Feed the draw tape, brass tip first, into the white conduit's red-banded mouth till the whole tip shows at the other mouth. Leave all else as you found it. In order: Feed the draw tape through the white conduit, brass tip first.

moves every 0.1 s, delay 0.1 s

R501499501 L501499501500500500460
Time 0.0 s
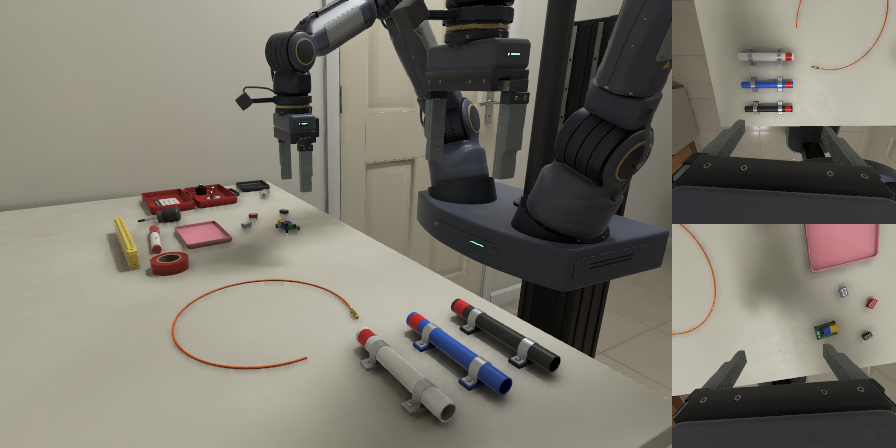C519 R480548453500600500459500591110e528457506 L538525375500600500459500591110e610449403

L495502505500504500460
L485507512500509500460
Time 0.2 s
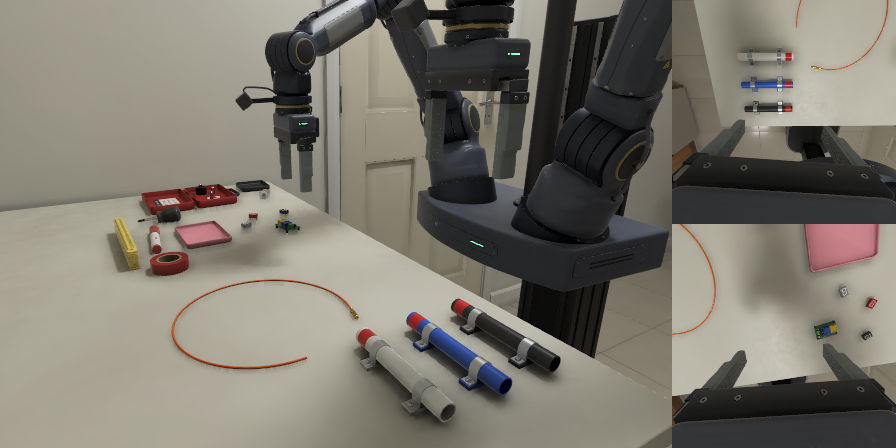C519 R480548453500600500459500591110e528457506 L538526375500600500461500592109e609449403

L477512517500513500460
R500500501 L472515520500516500460
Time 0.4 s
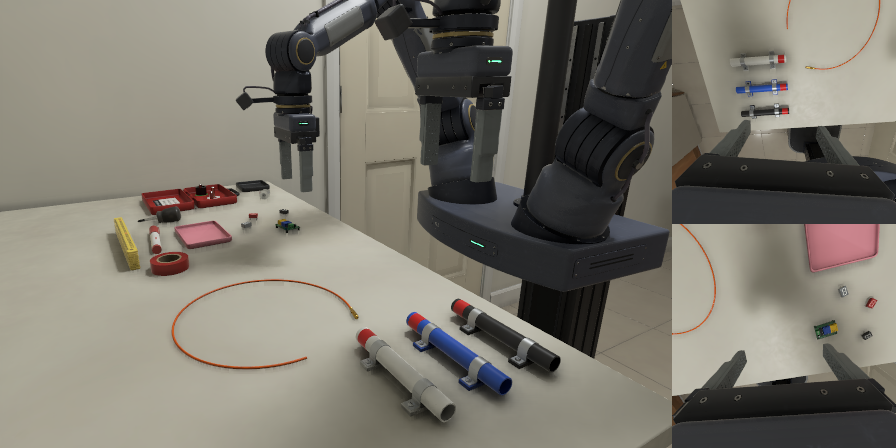C519 R480548453500600500459500591110e528457506 L532529379500600500470500595080e605450402

L471516522500518500460
L471517522500518501465
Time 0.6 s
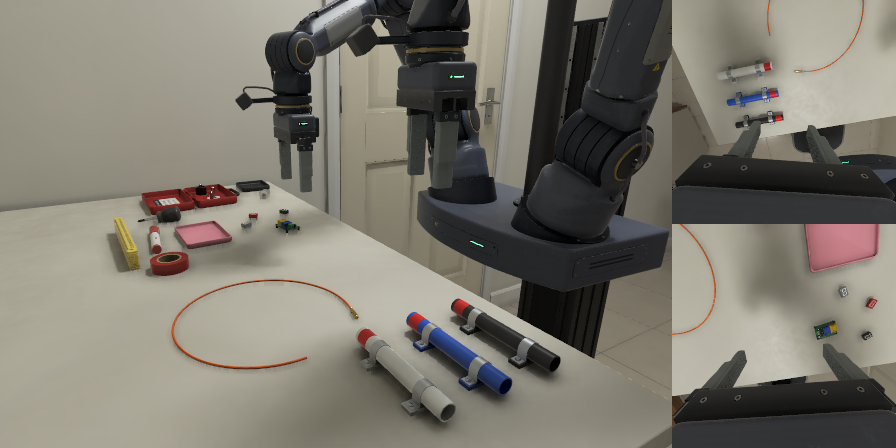C519 R480548453500600500459500591110e528457506 L526532383501600500483500598051e599452400

L472517521500518501500
L473519521500518500500
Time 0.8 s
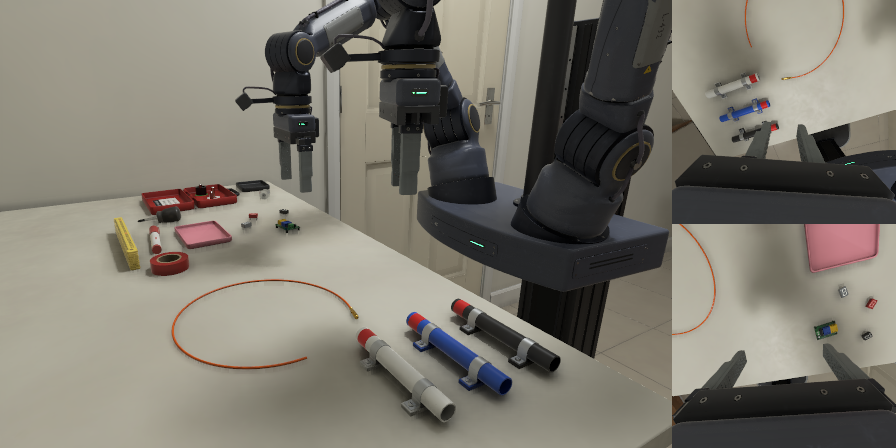C519 R480548453500600500459500591110e528457506 L520536387500600500496500600031e593453399

L473521521500518500500
L474521519500517501500
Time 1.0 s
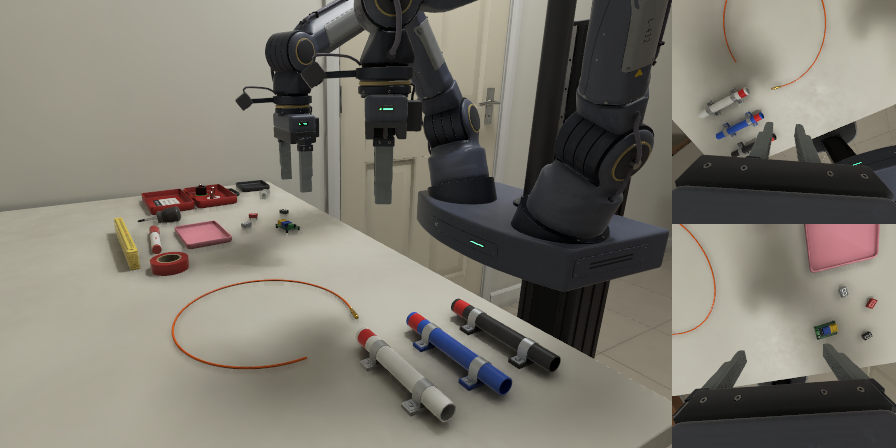C519 R480548453500600500459500591110e528457506 L513541391501600500510500600031e587456398

L475523518500517501500
L476525518500518501500
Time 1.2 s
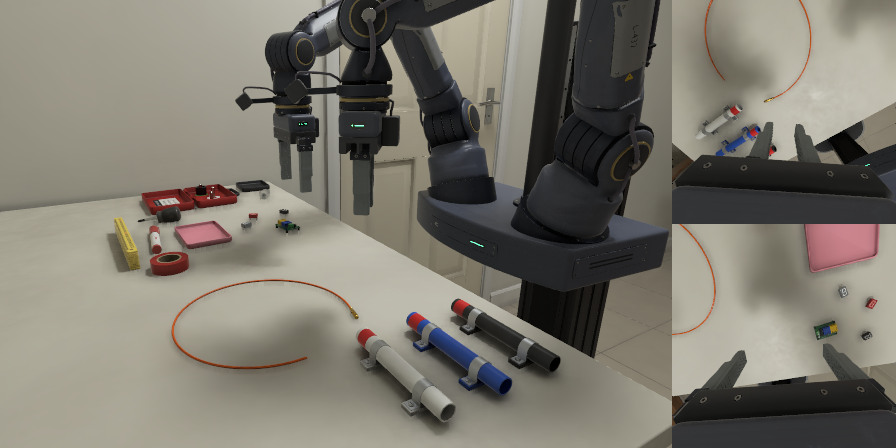C519 R480548453500600500459500591110e528457506 L508546395500600500523500597031e580458398

L477527517500518501500
L479529516500518500500
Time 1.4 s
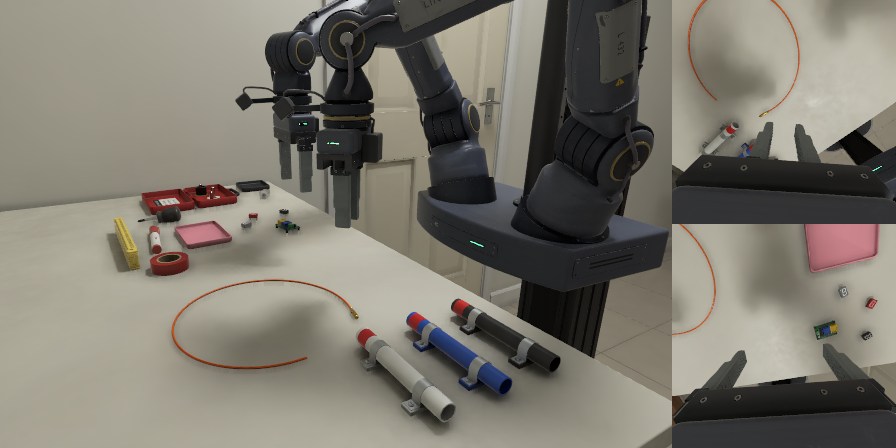C519 R480548453500600500459500591110e528457506 L504550398500600500533499594031e577460397

L483532513499517500500
L486534511500517501500
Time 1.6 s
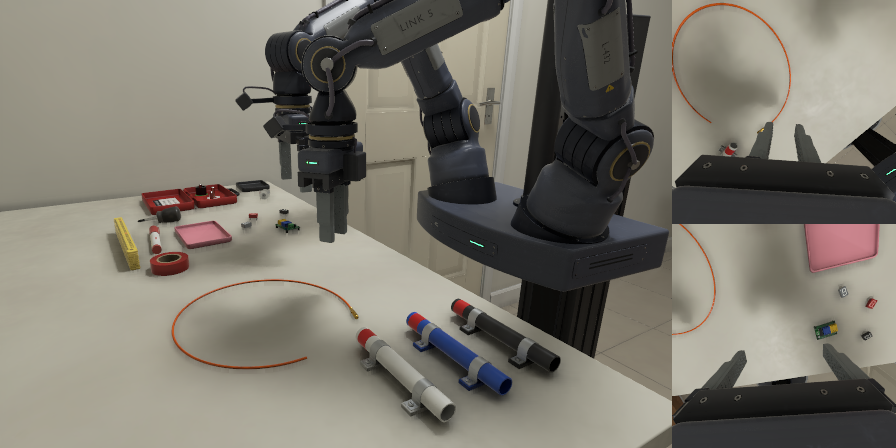C519 R480548453500600500459500591110e528457506 L499557401501600500545499589031e571464397

L490532508500515501500
L495529504500511501500
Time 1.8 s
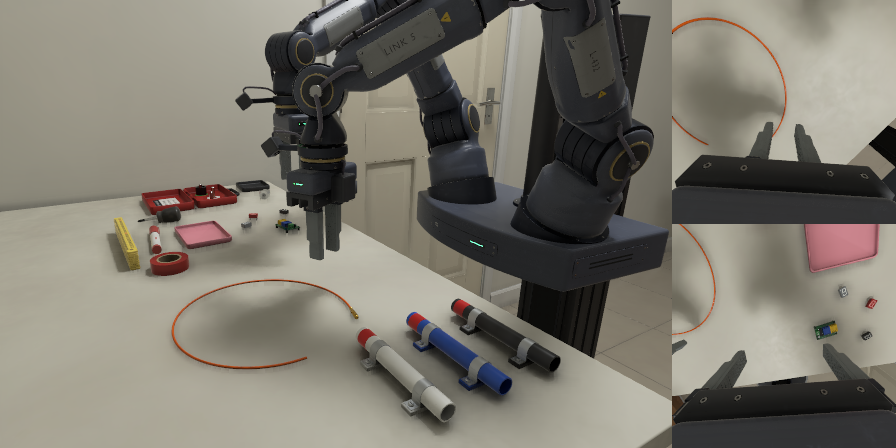C519 R480548453500600500459500591110e528457506 L496565403500600500556499583031e566468396

L499520502500506500500
L501507501500502500500
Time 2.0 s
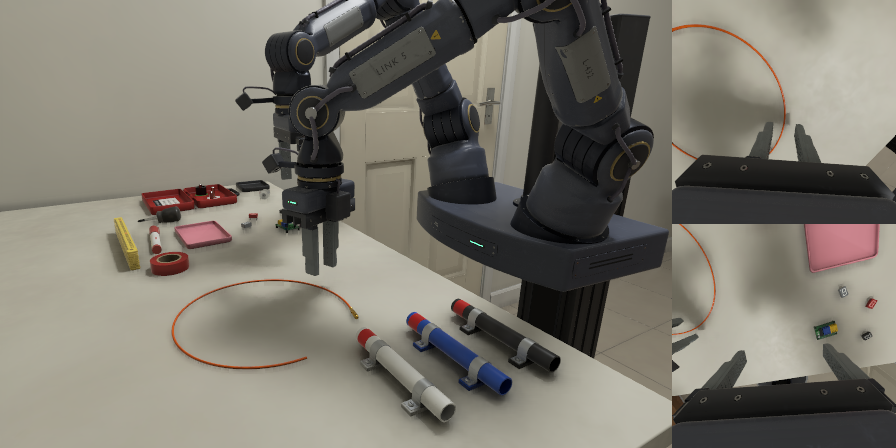C519 R480548453500600500459500591110e528457506 L495571404500600500562500578031e562471396

L500500501
hold
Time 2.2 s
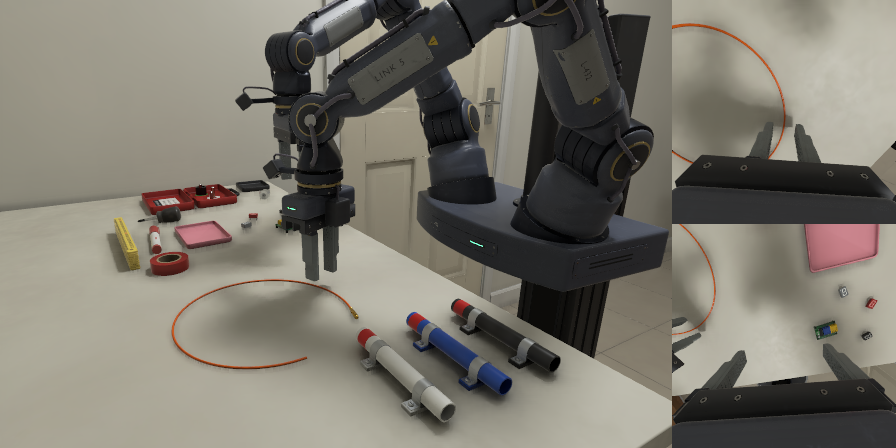C519 R480548453500600500459500591110e528457506 L495572404500600500563500578031e561472395

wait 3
L502498501
hold
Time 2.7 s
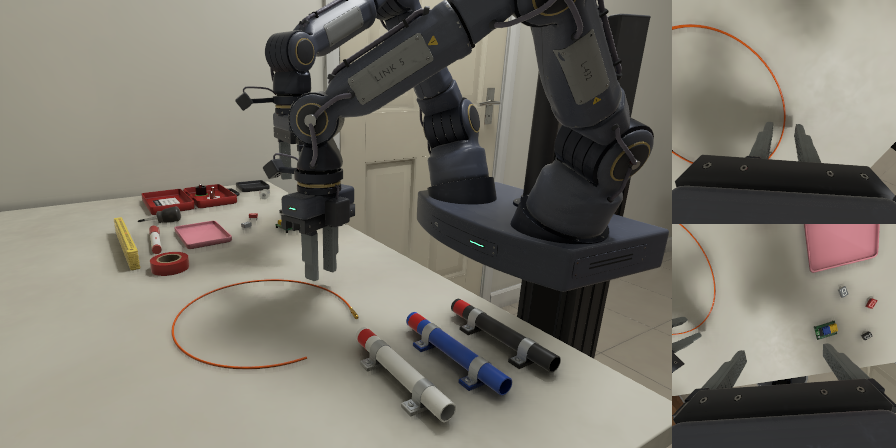C519 R480548453500600500459500591110e528457506 L495572404500600500562500578031e561472395

hold
L500501500
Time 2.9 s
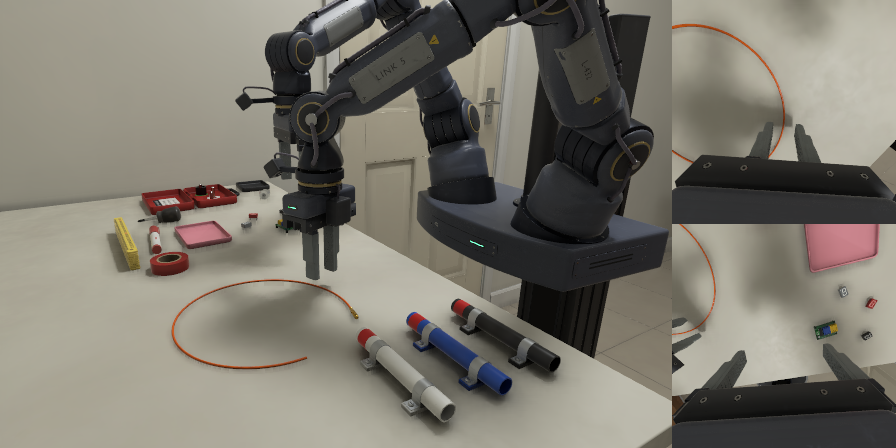C519 R480548453500600500459500591110e528457506 L495572404500600500562500578031e562472395

L501508501
L502516501
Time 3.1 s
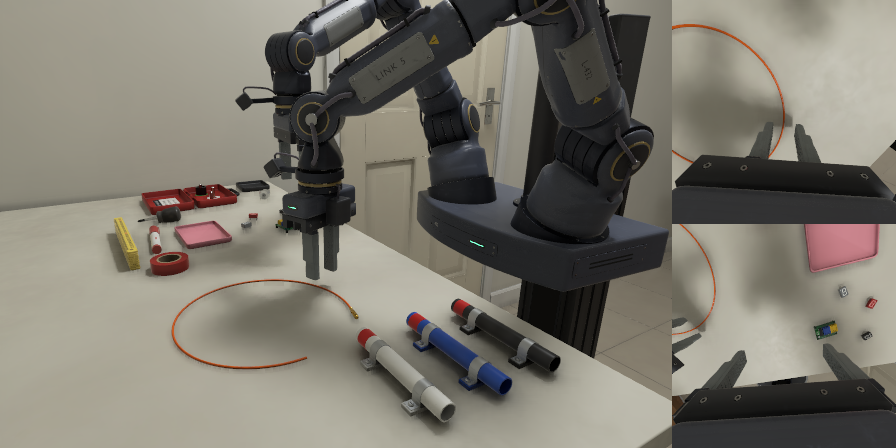C519 R480548453500600500459500591110e528457506 L495572404500600500562500578031e561472395

L502516501
L501511501
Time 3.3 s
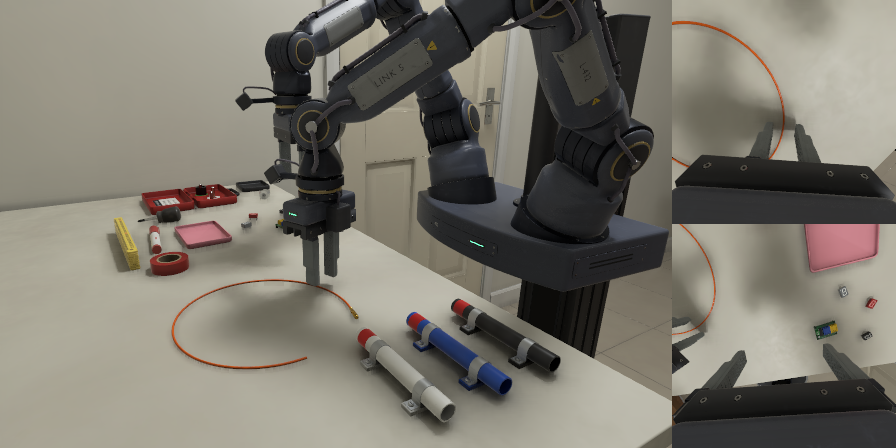C519 R480548453500600500459500591110e528457506 L495575404500600500562500578031e560473395

L501504500
L501501500
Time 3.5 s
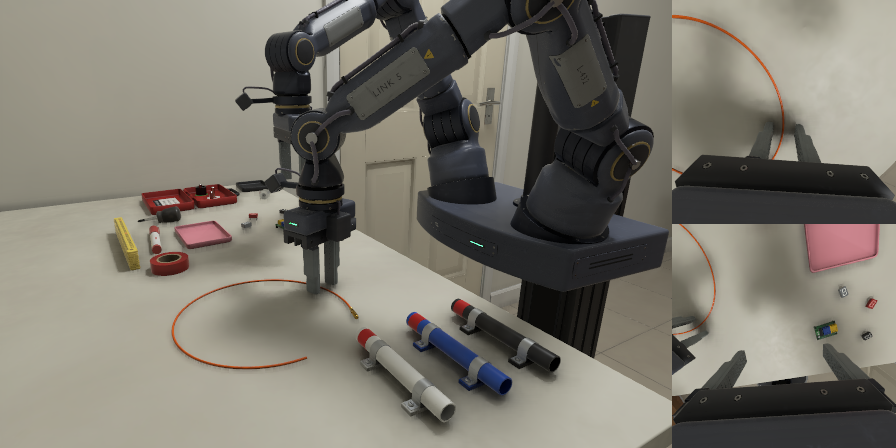C519 R480548453500600500459500591110e528457506 L495578404500600500562500578031e559474395

hold
hold
L501500500500500500470
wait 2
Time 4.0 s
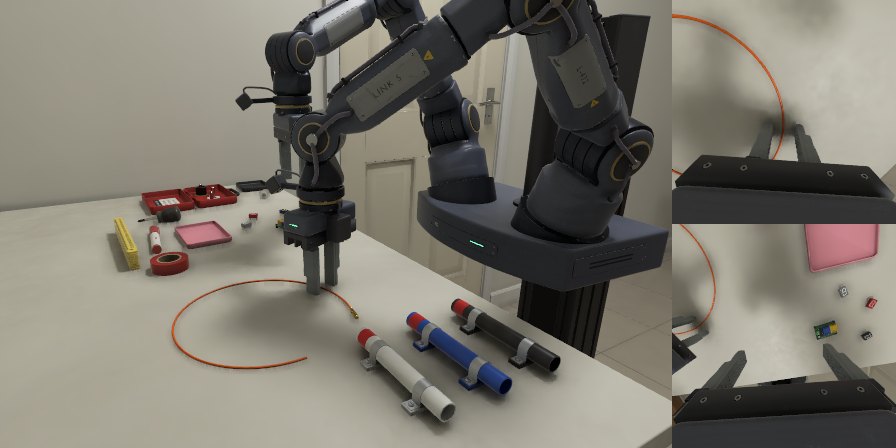C519 R480548453500600500459500591110e528457506 L495578404500600500562500578031e559474395

hold
hold
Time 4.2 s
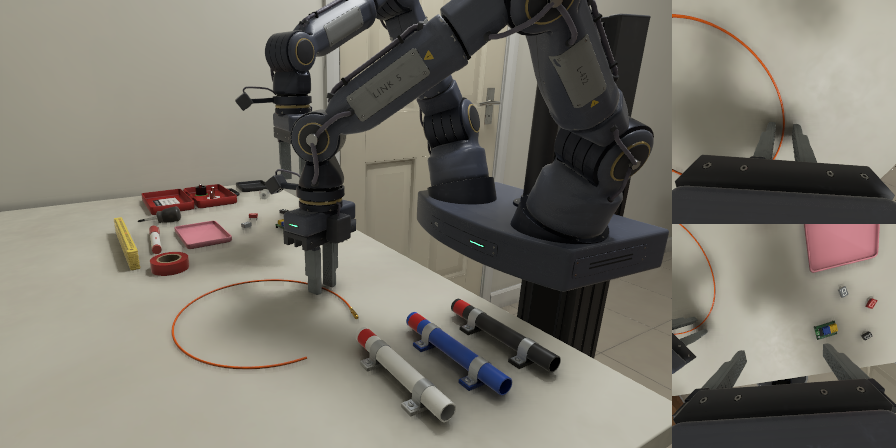C519 R480548453500600500459500591110e528457506 L495578404500600500562500578009e559474395

hold
L500498498500499500500
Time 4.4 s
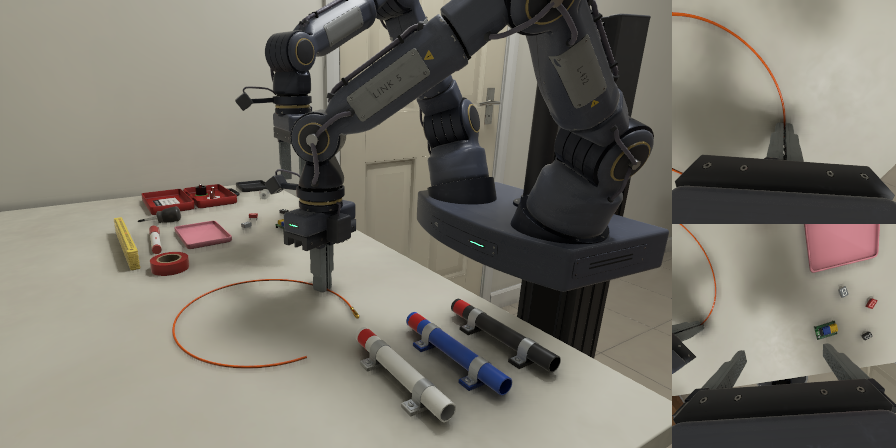C519 R480548453500600500459500591110e528457506 L495578404500600500562500578002e559474395

L499493494500498500500
L496487486500495500500
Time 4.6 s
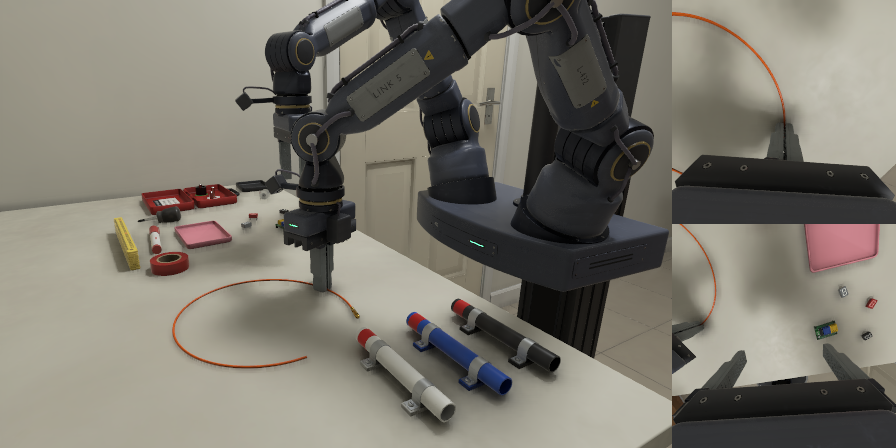C519 R480548453500600500459500591110e528457506 L495578403500600500562500578001e559474395

L493484477500492500500
L492488473500491500500
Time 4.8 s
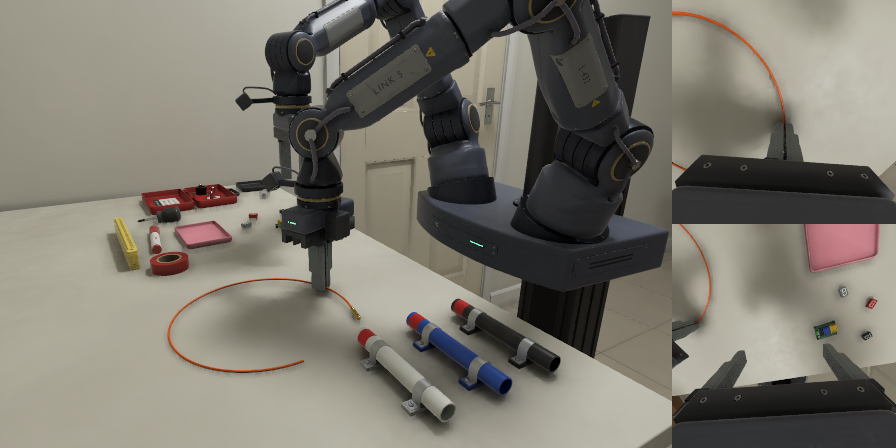C519 R480548453500600500459500591110e528457506 L494576401500600500560500580001e560474394

L493496475500492500500
L495501480500494500500
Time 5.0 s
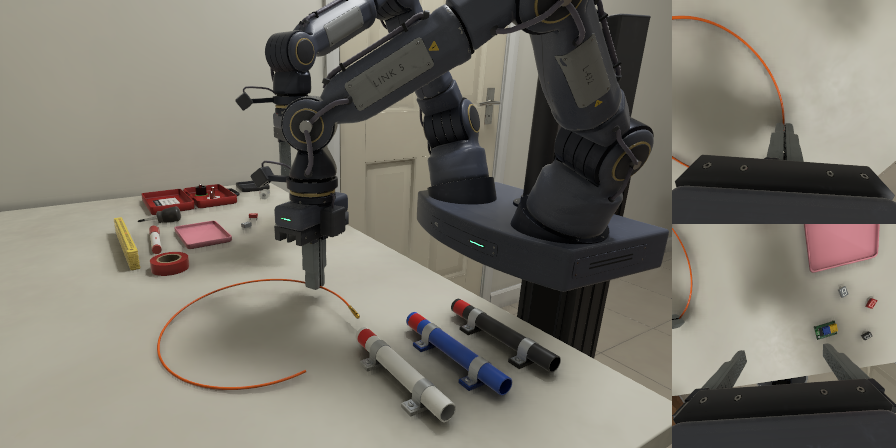C519 R480548453500600500459500591110e528457506 L492573393500600500553499585001e560475392

L498501485499496500500
L500500492499498501500
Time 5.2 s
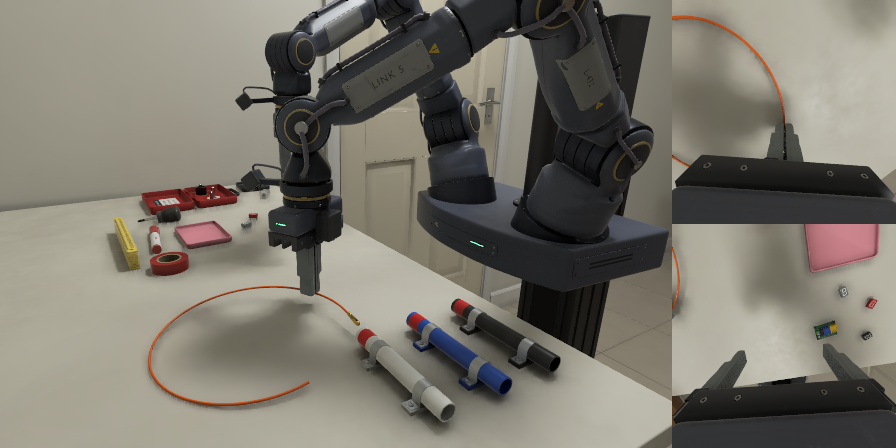C519 R480548453500600500459500591110e528457506 L491573389500600500549499587001e560477392

L500499497
hold
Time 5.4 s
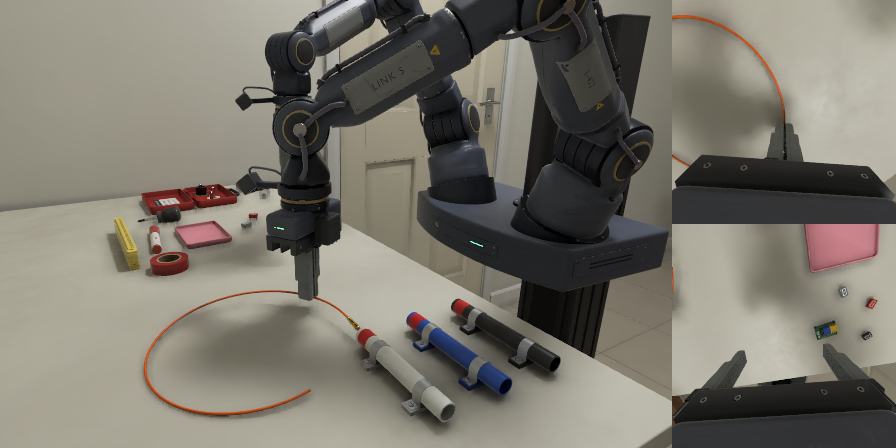C519 R480548453500600500459500591110e528457506 L491573388500600500548500588001e560477391

hold
hold
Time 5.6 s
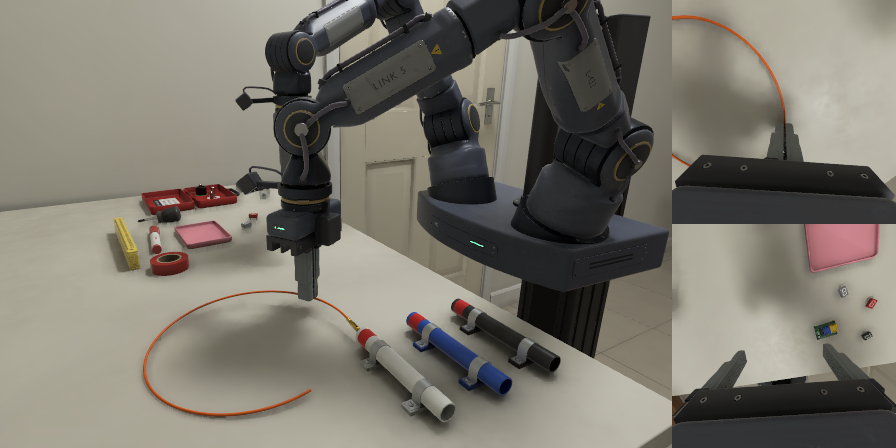C519 R480548453500600500459500591110e528457506 L491573387500600500548500588001e560477391

L504500495
L507500490
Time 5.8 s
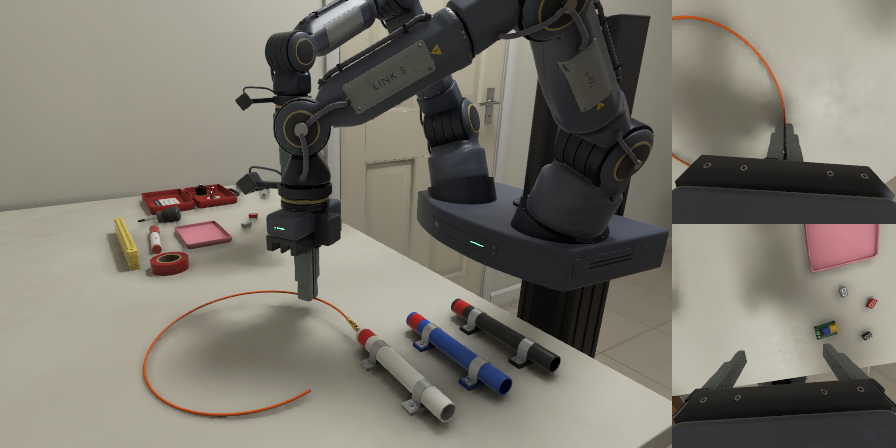C519 R480548453500600500459500591110e528457506 L492573387500600500548500588001e561476391

L510501485
L511501483500501500500
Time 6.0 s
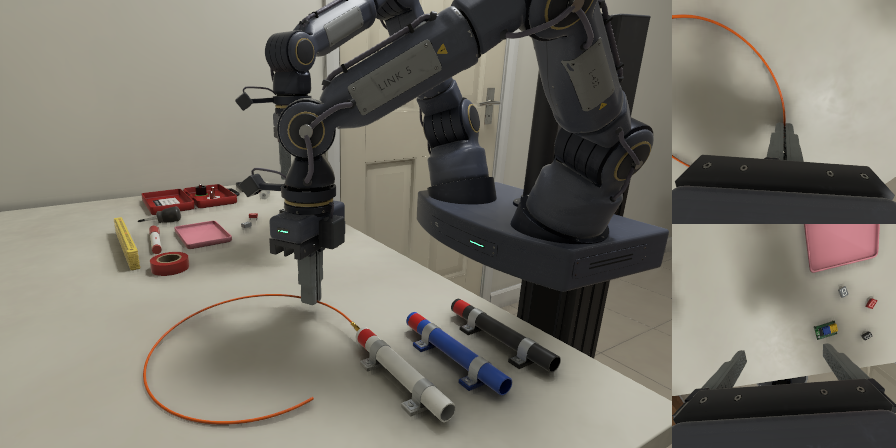C519 R480548453500600500459500591110e528457506 L493574385500600500548500588001e561476390

L513500480
L515500478500502500500
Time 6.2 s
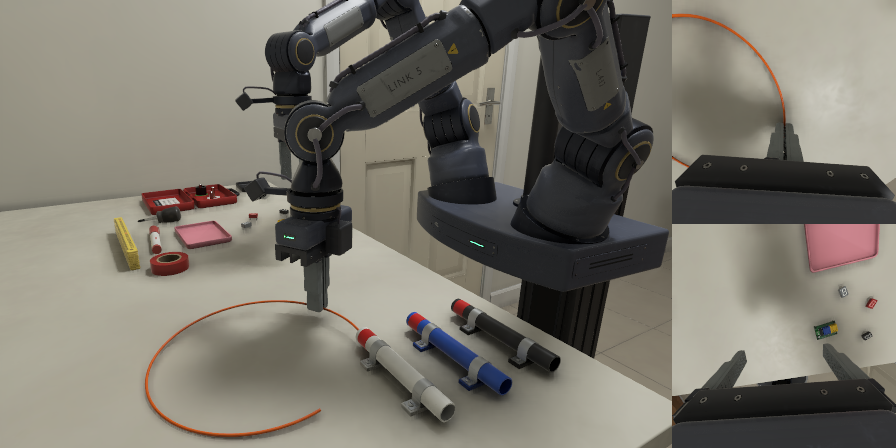C519 R480548453500600500459500591110e528457506 L496574379500600500549500587001e564476388

L519500477500505500500
L521499479500508500500
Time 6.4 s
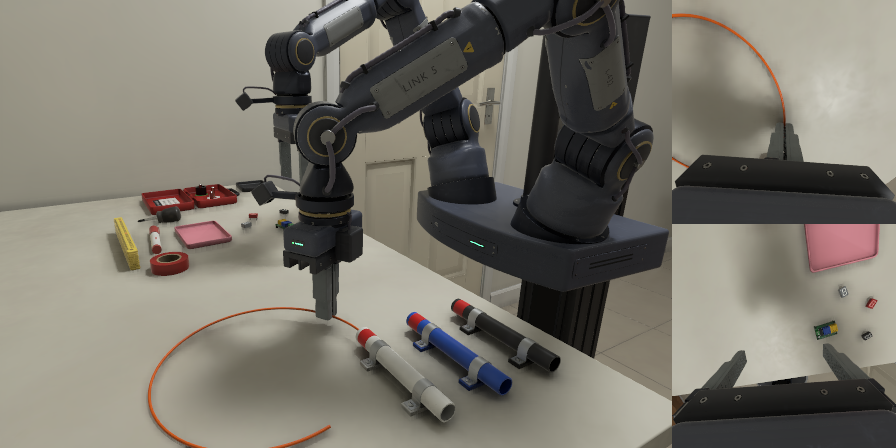C519 R480548453500600500459500591110e528457506 L499574375500600500551500586001e566476386

L518499484500508500500
L513499490500506500500
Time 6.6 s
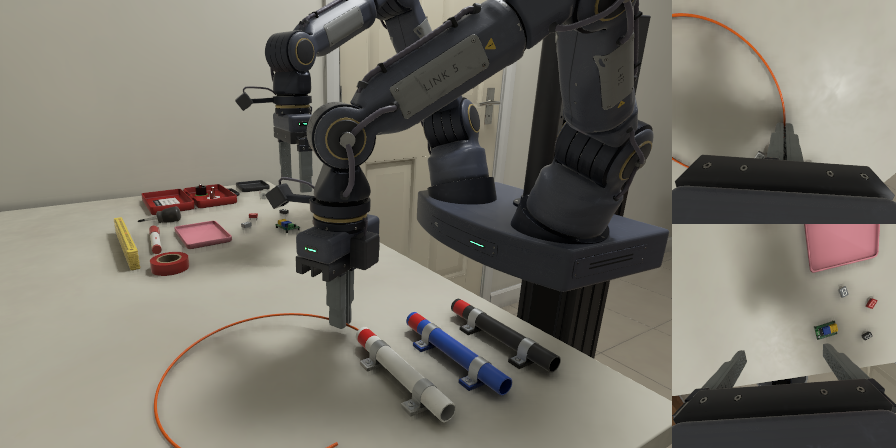C519 R480548453500600500459500591110e528457506 L504574371500600500556500583001e569475384

L507499496500503500500
hold
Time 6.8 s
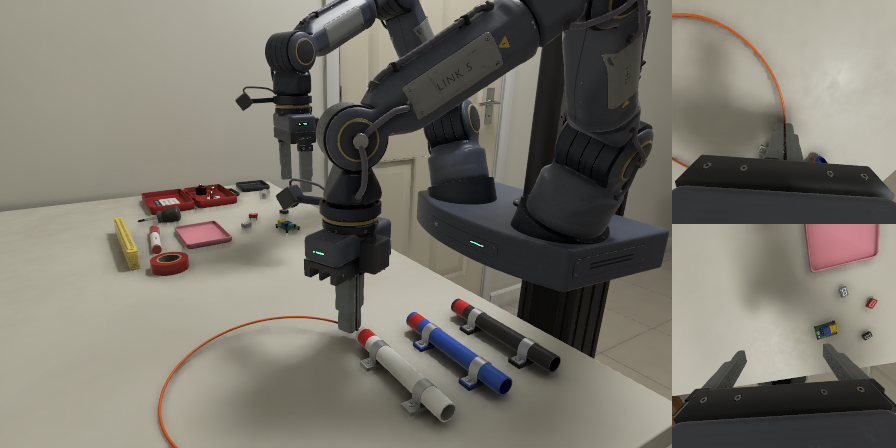C519 R480548453500600500459500591110e528457506 L506574369500600500559500581001e572475383

hold
hold
L500499501500500500529
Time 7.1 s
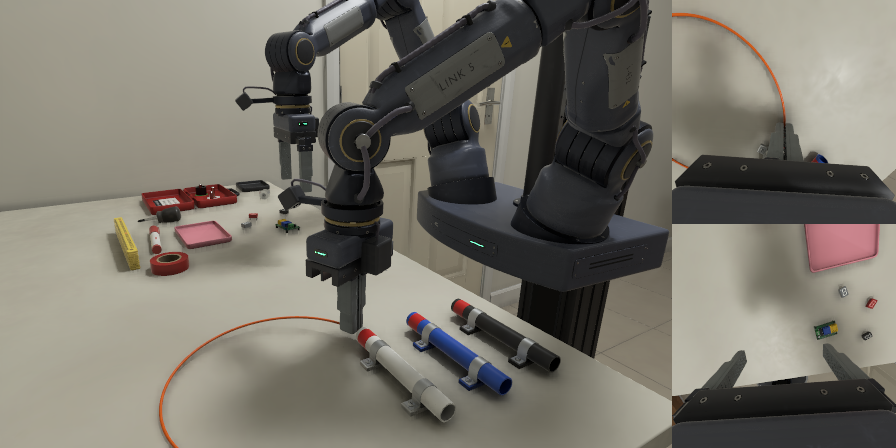C519 R480548453500600500459500591110e528457506 L506574369500600500560500580001e572474383

hold
hold
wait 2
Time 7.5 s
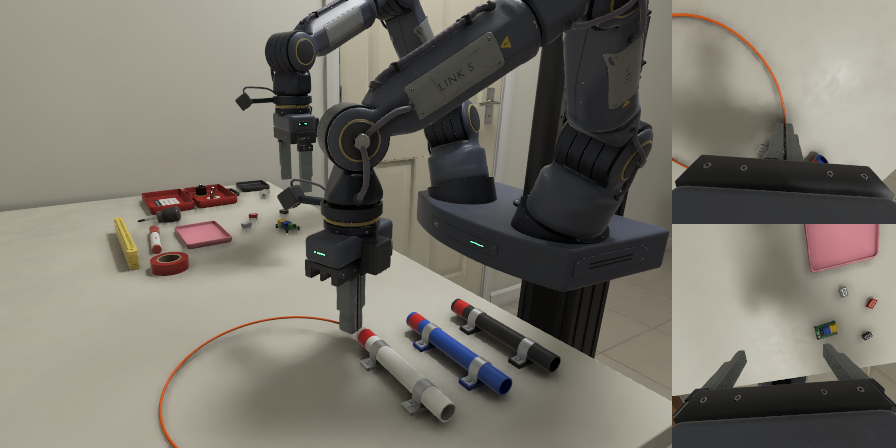C519 R480548453500600500459500591110e528457506 L506574369500600500560500580004e572475383

hold
hold
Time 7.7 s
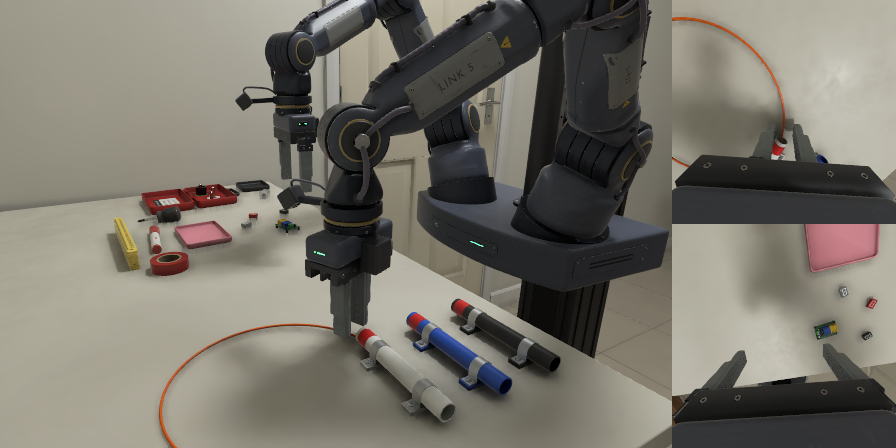C519 R480548453500600500459500591110e528457506 L506574369500600500560500580030e572475383

hold
L498499503500497500500
